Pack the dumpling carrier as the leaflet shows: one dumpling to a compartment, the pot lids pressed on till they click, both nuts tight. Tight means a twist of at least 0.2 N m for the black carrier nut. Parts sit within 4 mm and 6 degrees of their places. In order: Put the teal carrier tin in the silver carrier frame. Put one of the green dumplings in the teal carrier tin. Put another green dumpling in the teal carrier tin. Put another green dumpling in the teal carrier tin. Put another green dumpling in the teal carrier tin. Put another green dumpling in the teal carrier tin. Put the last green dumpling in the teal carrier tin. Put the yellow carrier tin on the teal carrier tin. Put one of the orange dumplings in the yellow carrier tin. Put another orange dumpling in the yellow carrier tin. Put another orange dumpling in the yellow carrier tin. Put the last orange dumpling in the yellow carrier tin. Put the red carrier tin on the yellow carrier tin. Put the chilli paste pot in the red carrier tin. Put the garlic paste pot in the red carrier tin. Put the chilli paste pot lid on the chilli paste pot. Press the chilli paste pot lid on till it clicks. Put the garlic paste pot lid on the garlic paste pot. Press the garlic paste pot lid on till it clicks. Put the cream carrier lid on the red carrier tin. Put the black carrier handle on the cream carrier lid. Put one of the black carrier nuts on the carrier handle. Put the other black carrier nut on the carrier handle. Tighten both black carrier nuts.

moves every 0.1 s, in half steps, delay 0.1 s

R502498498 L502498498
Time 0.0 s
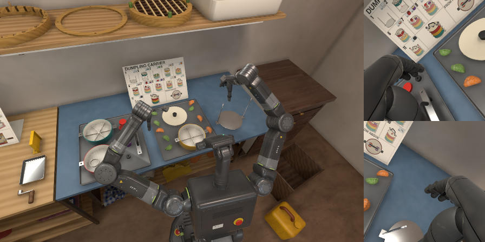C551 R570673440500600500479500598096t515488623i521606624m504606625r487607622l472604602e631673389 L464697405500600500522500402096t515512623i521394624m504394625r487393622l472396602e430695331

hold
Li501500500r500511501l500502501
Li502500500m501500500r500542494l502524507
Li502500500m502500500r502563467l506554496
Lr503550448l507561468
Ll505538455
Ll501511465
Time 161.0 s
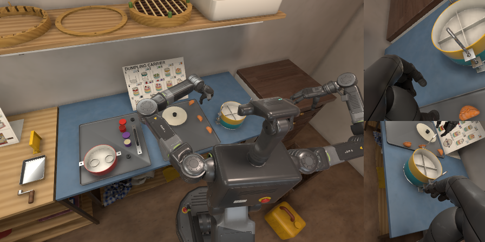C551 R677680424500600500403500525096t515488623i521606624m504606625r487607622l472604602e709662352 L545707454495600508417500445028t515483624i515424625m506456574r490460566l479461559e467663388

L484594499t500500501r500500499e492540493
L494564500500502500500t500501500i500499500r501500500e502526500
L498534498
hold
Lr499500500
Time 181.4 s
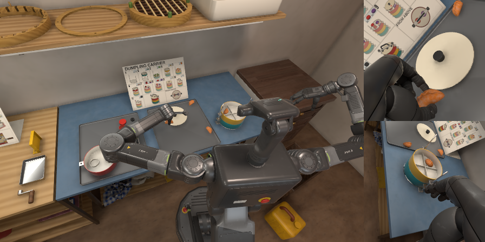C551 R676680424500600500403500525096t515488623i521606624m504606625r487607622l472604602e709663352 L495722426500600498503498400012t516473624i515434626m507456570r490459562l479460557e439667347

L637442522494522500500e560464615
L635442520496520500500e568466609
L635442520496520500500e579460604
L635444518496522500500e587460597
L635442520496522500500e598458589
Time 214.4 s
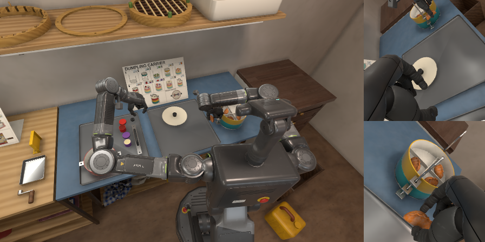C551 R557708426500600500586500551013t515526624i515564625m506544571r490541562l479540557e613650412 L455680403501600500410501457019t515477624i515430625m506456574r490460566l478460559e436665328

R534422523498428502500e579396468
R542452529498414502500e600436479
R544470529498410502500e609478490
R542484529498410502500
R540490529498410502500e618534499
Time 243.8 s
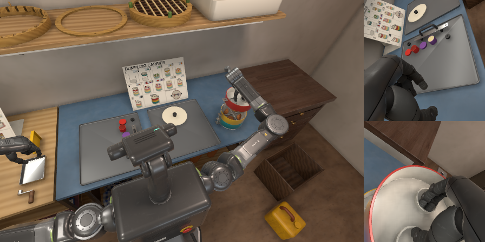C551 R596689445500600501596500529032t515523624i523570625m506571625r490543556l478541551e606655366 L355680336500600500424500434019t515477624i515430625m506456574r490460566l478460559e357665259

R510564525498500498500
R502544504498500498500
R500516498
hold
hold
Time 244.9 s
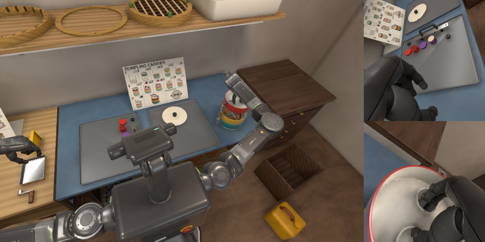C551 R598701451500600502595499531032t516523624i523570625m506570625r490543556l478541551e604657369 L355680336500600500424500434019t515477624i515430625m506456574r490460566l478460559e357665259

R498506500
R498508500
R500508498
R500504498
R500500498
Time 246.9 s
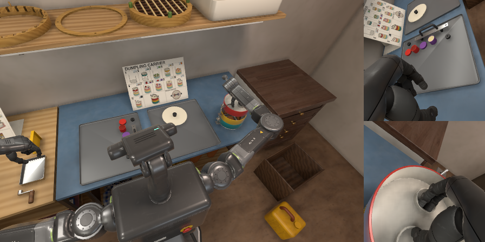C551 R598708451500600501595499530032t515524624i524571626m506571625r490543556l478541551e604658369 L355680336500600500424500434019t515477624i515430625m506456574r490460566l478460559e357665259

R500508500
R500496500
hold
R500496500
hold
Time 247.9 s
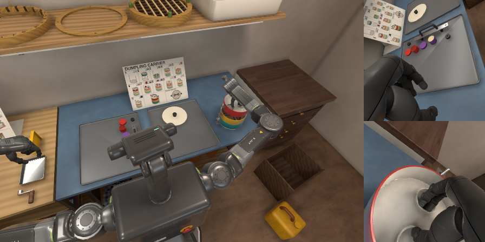C551 R597709451500600501595499530032t515524624i524571626m506571626r490543556l478541551e604658369 L355680336500600500424500434019t515477624i515430625m506456574r490460566l478460559e357665259

R504496498500498500500
R504496494500496500500
R503496492500494500500
R498496494
R496496496
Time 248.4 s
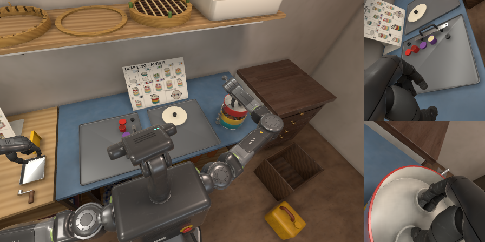C551 R598709450501600501595499532032t516524624i524571626m506571625r490543556l478541551e604658369 L355680336500600500425500434019t515477624i515430625m506456574r490460566l478460559e357665259

R494496500500502500500
R494496504500504500500
R498496506500504500500
R500496506500504500500
R502500500500500500500
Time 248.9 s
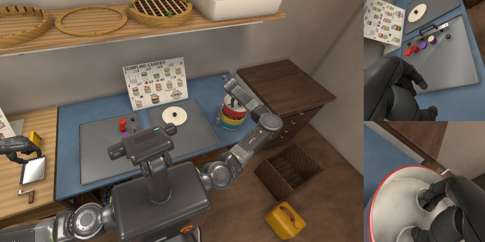C551 R597708451501600500595499530032t515524624i524571626m506571625r490543556l478541551e603658370 L355680336500600500424500434019t515477624i515430625m506456574r490460566l478460559e357665259

R502502496
R502502496500496500500
hold
hold
hold
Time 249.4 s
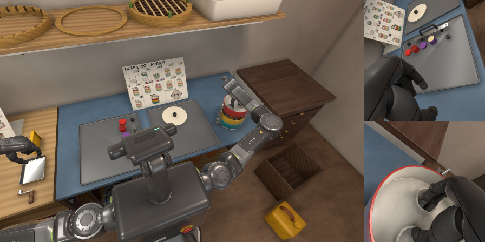C551 R597709451501600500595499531032t515524624i524571626m506571625r490543556l478541551e604658369 L355680336500600500424500434019t515477624i515430625m506456574r490460566l478460559e357665259

R500498498502500500500
R498500498506500500500
R498502498506500498500
R498506498502500498500
R500508498498500498500
R500510500
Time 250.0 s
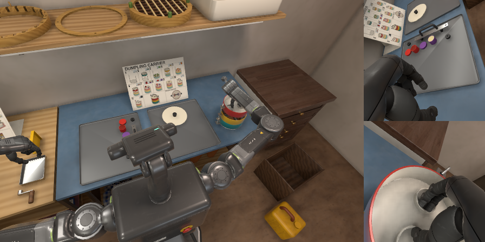C551 R597710451501600503595498531032t515524624i524571626m506571625r490543556l478541551e604659369 L355680336500600500424500434019t515477624i515430625m506456574r490460566l478460559e357665259

R500508500498500500500
R500508498
R500508498
R500510498
R500508500
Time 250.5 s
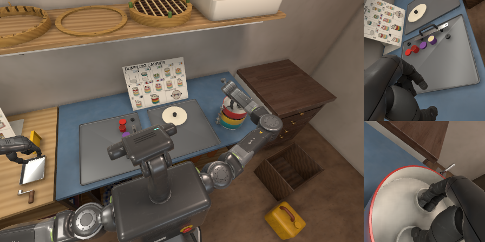C551 R597713451501600502595498531032t515524624i524571626m506571625r490543556l478541551e604659369 L355680336500600500424500434019t515477624i515430625m506456574r490460566l478460559e357665259

R500508500
R500508500
R500510498
R500508498t501522494i499488497m499489496
R500508498
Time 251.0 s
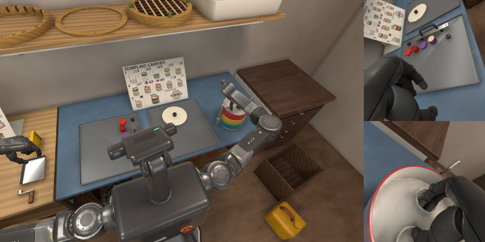C551 R597716451501600502595498531032t515524624i524571626m506571625r490543556l478541551e604660369 L355680336500600500424500434019t515477624i515430625m506456574r490460566l478460559e357665259

R500506500
hold
R500496500
hold
hold
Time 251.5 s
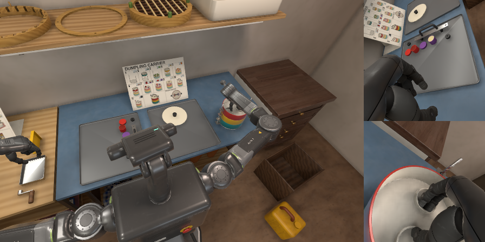C551 R597717451501600502595498531032t515524624i524571626m506571625r490543556l478541551e604661369 L355680336500600500424500434019t515477624i515430625m506456574r490460566l478460559e357665259

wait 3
R500498498t500512497i500493498m499494498
Rt500501500i500499500m500499500
Rt500499500i500501500m500501500
Rt500499500i500502500m500502500
Rt500499500i500502500m500502500
Rt500498500i500503500m500502500
Rt500494500i500506500m500506500r500499502l500499502
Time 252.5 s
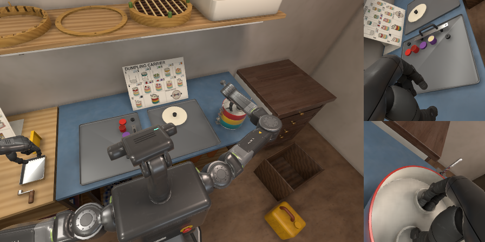C551 R597717451501600502595498531038t515521624i524573626m506574626r490543556l478541551e604661369 L355680336500600500424500434019t515477624i515430625m506456574r490460566l478460559e357665259

Rt500495500i500504500m500505500r500498506l500498505
Rt500497500m500502500r500499504l500499504
Rr500497504
Rr500499505l501500502
hold
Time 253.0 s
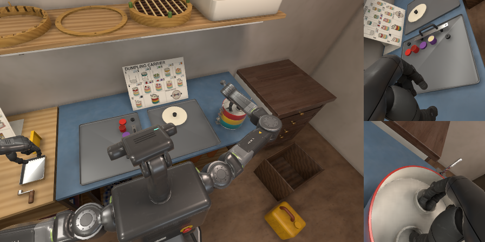C551 R597717451501600502595498531047t515516624i524578626m506578626r490540561l478540555e604661369 L355680336500600500424500434019t515477624i515430625m506456574r490460566l478460559e357665259

Rr500501503l500500502
Rr500500502l500500502
hold
R500498500t500498500i500501500m500502500
R500482500t500496500i500504500m500504500l500500501
R500460500
R500430500
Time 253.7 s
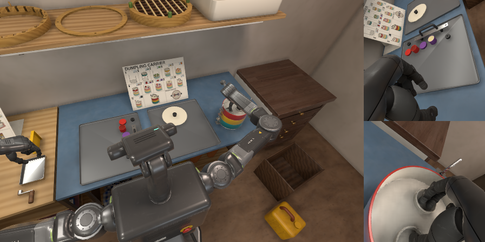C551 R597716451502600502595498531050t515514624i524579626m506579626r490540566l478540559e604660369 L355680336500600500424500434019t515477624i515430625m506456574r490460566l478460559e357665259

R498410500l501499501
R486386497500496500500
R468376496500488500500e492466501
R430402491500470500500e492470503
R393448484498456500500e494478502
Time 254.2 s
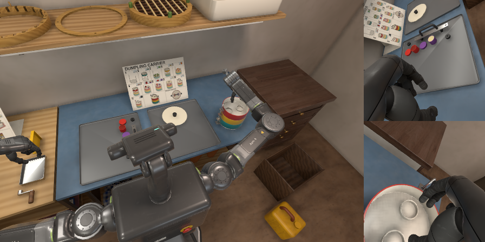C551 R595693450501600502594498534054t515512624i524582626m506581626r490540566l479539560e603656369 L355680336500600500424500434019t515477624i515430625m506456574r490460566l478460559e357665259

R367494480498446500500e494492506
R359518482500442500500e491498509
R359532482500442500500e487500515
R357536480498440500500e480496521
R359532480498442502500e476494524
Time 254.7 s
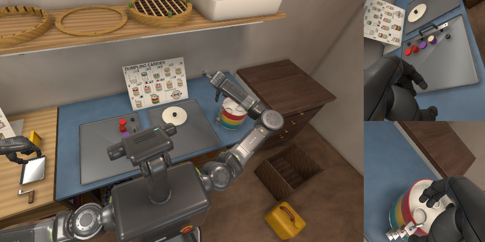C551 R564690446501600502571497570054t515512624i524582626m506582626r490540566l479539560e601653371 L355680336500600500424500434019t515477624i515430625m506456574r490460566l478460559e357665259

R359534480498440502500e468492530
R359532482500442502500e463494533
R357534482500440502500e453492539
R359534482500442502500e449494540
R361534482500442502500e445494540
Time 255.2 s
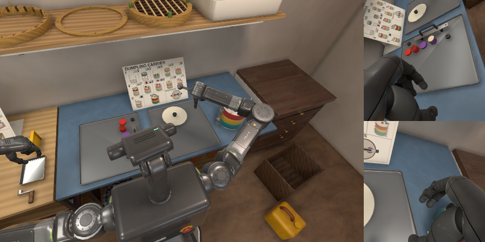C551 R530698441500600502529498596054t515512624i524582626m506582626r490540566l479539560e593651379 L355680336500600500424500434019t515477624i515430625m506456574r490460566l478460559e357665259

R361534480500442502500e439498542
R361534480498442502500e431502543
R359532482500442502500e425506543
R359532482500442502500e421508540
R361534482500442500500e417510538
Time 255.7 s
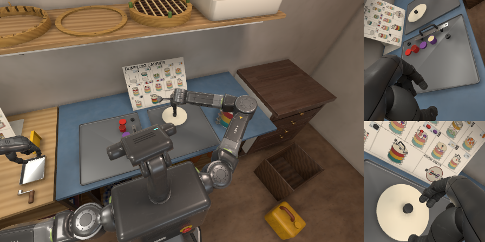C551 R495706436500600501480499598054t515512624i524582626m506582626r490540566l479539560e576650389 L355680336500600500424500434019t515477624i515430625m506456574r490460566l478460559e357665259

R361530482500440502500e409514533
R361532482500440502500e408520529
R361532482500442502500e402526525
R361532482500442502500e390528520
R359532482502442502500
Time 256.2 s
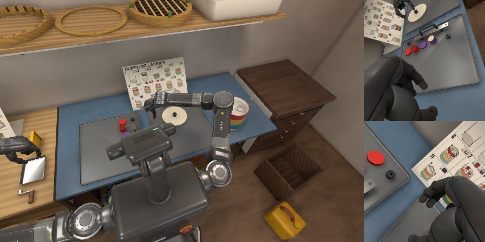C551 R461715431501600500435500576054t515512624i524582626m506582626r490540566l479539560e554654397 L354680336500600500424500434019t515477624i515430625m506456574r490460566l478460559e357665259

R361532484502442502500
R367530484502444502500
R387524486500452502500
R415520488500464502500
R452512494502480502500
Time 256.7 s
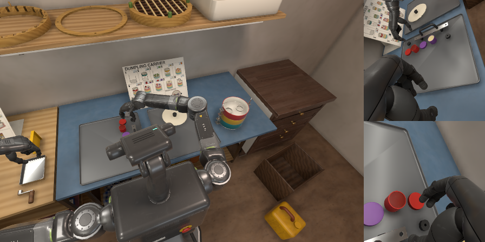C551 R427723427501600500408501538054t515512624i524582626m506582626r490540566l479539560e525665398 L354680336500600500424500434019t515477624i515430625m506456574r490460566l478460559e357665259

R482504497502492502500
hold
hold
hold
hold
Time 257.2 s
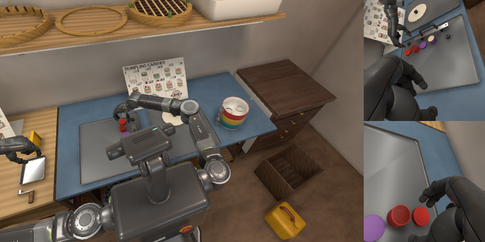C551 R421724426500600500404500530054t515512624i524582626m506582626r490540566l479539560e519668396 L355680336500600500424500434019t515477624i515430625m506456574r490460566l478460559e357665259

R502498500
hold
hold
R504496498
hold
hold
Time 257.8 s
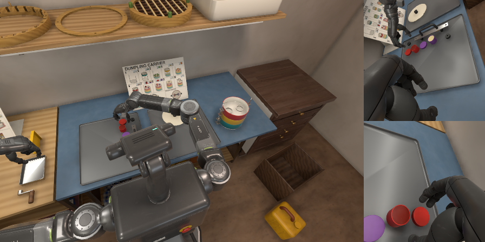C551 R421724426500600500405500530054t515512624i524582626m506582626r490540566l479539560e519668396 L354680336500600500425500434019t515477624i515430625m506456574r490460566l478460559e357665259

hold
R493518489e486504497
R483540481e482514493
R482560477e477526492
R487562483e480532493
R495554492
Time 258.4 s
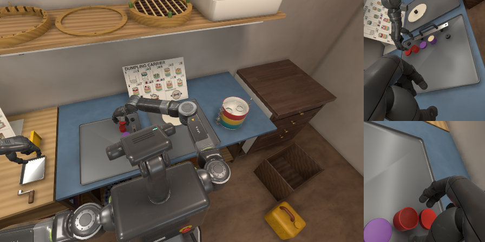C551 R419731423500600500405500530054t515512624i524582626m506582626r490540566l479539560e516670395 L354680336500600500424500434019t515477624i515430625m506456574r490460566l478460559e357665259

R500540496
R504520500
hold
hold
R502496498
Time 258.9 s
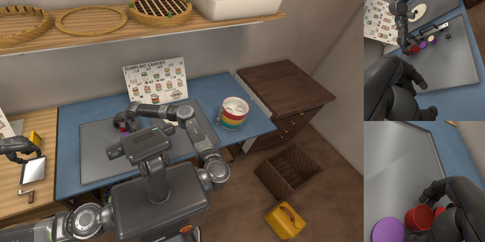C551 R418740422500600500405500530054t515512624i524582626m506582626r490540566l479539560e515675395 L354680336500600500424500434019t515477624i515430625m506456574r490460566l478460559e357665259

hold
Rt500505500i500495500m500495500
hold
Rt500505500i500495500m500494500
Rt500504500i500494500m500494500
Rt500504500i500493500m500494500
Rt500504500i500493500m500494500
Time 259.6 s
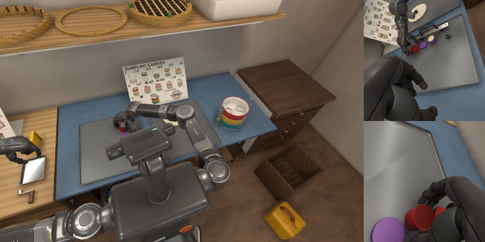C551 R418740422500600500405500530042t515518624i524575626m506575626r490540566l479539560e515675395 L354680336500600500424500434019t515477624i515430625m506456574r490460566l478460559e357665259

Rt500504500i500493500m500494500
Rt500501499i499497499m500499499
Rt500506499i499497499m500498499r500500499l500501499
Rt501512498i499496498m500497498r500500497l500500497
Rt501514498i499494499m500495499
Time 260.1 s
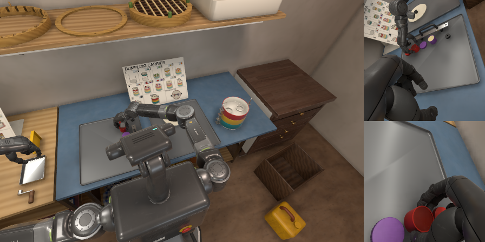C551 R418740422500600500405500530036t515518624i524570626m506570625r490540566l479539560e515675395 L354680336500600500424500434019t515477624i515430625m506456574r490460566l478460559e357665259

Rt501512498r500500497l501500497
Rt501512498i499493499r500500497l501501497
Rm500494498r500500497
Rr500500497l500500498
Rr500500497l500500498
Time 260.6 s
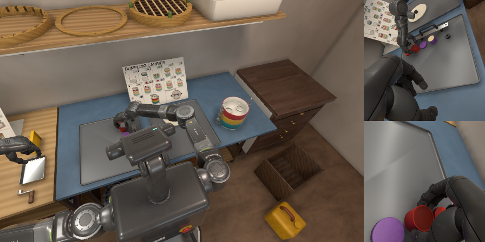C551 R418740422500600500405500530035t515520624i524570626m507570626r491540561l479540555e515675395 L354680336500600500424500434019t515477624i515430625m506456574r490460566l478460559e357665259

hold
R502494500r500501498l500501498
R502478498
R506456498
R528434502500502500500r499501499l500501499
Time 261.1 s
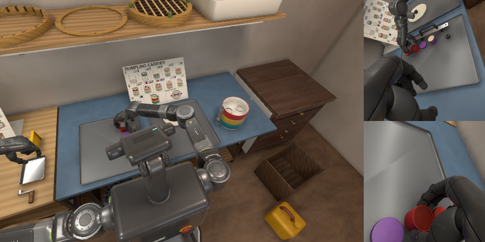C551 R418739422500600500405500530035t515520624i524570626m507570625r491540558l479540552e515675395 L354680336500600500424500434019t515477624i515430625m506456574r490460566l478460559e357665259

R558422508500504500500e557450518
R595428515500506500500e593446521
R625442517500508500500r500501499e621454517
R641454518498510500500e630468509
R643454518498512500500e633470498
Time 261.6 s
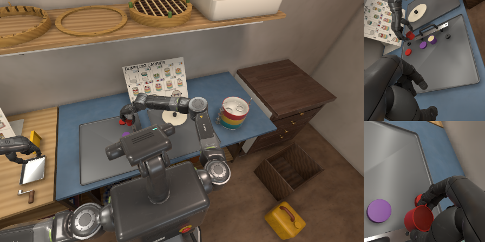C551 R434723425500600501406500533035t515520624i524570626m507570625r490541557l478541551e533664399 L354680336500600500424500434019t515477624i515430625m506456574r490460566l478460559e357665259

R641454518498512500500e627474487
R643454518498510500500e626478477
R643454520498510500500e621482469
R645454521500510500500
R645454521500510498500
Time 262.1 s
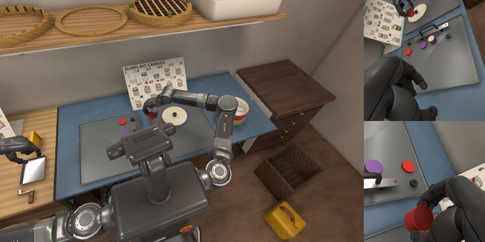C551 R468712430499600501409499542035t515520624i524570626m507570625r490542556l478541551e565658395 L354680336500600500424500434019t515477624i515430625m506456574r490460566l478460559e357665259

R645454521500510498500
R643454518498510498500
R645454521498510500500e591500440
R643454520498510500500e581502440
R645454521498510500500e569504439
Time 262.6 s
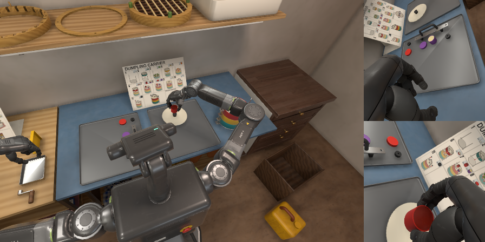C551 R502701435500600501413499550035t515520624i524570626m507570625r490542556l478541551e590658382 L355680336500600500424500434019t515477624i515430625m506456574r490460566l478460559e357665259

R643454518498510500500e560508442
R643454520500510500500e550508448
R641456520500510498500e542508453
R641456520500510498500e533506460
R641454520500510498500e527506466
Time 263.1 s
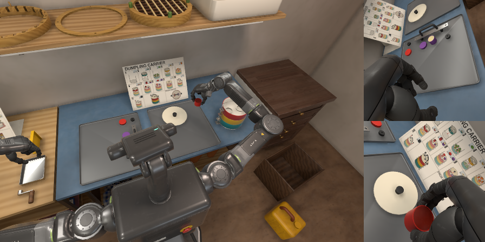C551 R537691440499600501418499557035t515520624i524570626m507570625r490542556l478541551e605660369 L355680336500600500425500434019t515477624i515430625m506456574r490460566l478460559e357665259

R641454520500510500500e518502475
R641456520500512500500e511498483
R637464520500512500500
R629500519498510498500
R613542518498508498500
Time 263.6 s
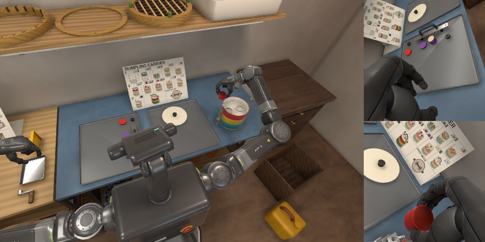C551 R572680445499600501424499565035t515520624i524570626m507570625r490542556l478541551e609660362 L355680336500600500425500434019t515477624i515430625m506456574r490460566l478460559e357665259

R575592512
R536618507
R508614501
R500590500502502498500
R498548500
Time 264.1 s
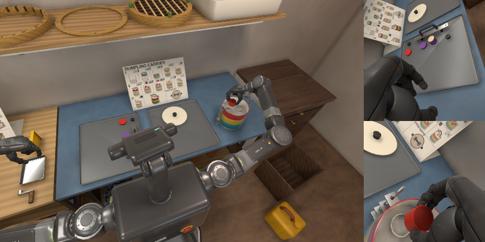C551 R588701448500600499426500567034t515520624i524570626m507570625r490542556l478541551e612665359 L355680336500600500425500434019t515477624i515430625m506456574r490460566l478460559e357665259

R498516500
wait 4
R498498500
hold
hold
R498500500
hold
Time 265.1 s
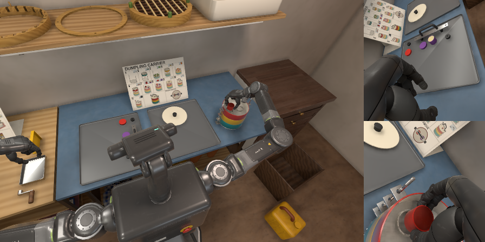C551 R588707448500600501427500568034t515520624i524570626m507570625r490542556l478541551e613666357 L355680336500600500424500434019t515477624i515430625m506456574r490460566l478460559e357665259

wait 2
R498500500500498500500
R498504500
R498508500
R500510500
R500508498
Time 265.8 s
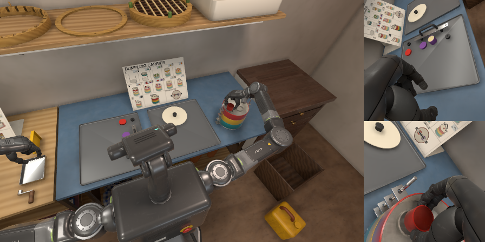C551 R587708448500600501426500567034t515520624i524570626m507570625r490542556l478541551e613666357 L355680336500600500424500434019t515477624i515430625m506456574r490460566l478460559e357665259

R500508498
R500508500
R500510500
R498510500
R498510500
